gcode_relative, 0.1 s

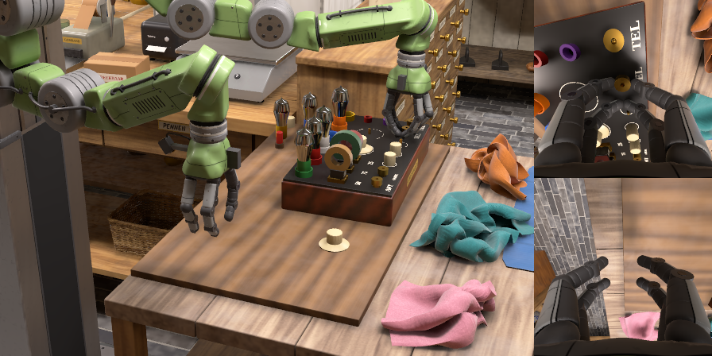R 472 -269 151, 0 0 -100, 0 100 0, 40, tips 18 -28 146, 18 28 146, -18 28 146, -18 -28 146. L 654 352 104, -1 -7 -100, 99 -17 0, 20, tips 18 17 146, 18 -18 147, -18 -7 147, -18 8 147. Base. Camera 1027 -1399 821, -34 84 -43, 93 37 0

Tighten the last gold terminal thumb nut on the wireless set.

T1 G91 G1 X0.0 Y0.0 Z0.0 A0.0 B0.0 C0.0 S40.1
T2 G91 G1 X0.0 Y0.0 Z0.0 A0.0 B0.0 C0.0 S26.8
T2 M100 (thumb) 0.0 3.3 1.0
T2 M100 (index) 0.0 -3.5 0.1
T2 M100 (middle) 0.0 -6.1 0.7
T2 M100 (ring) 0.0 6.2 0.8
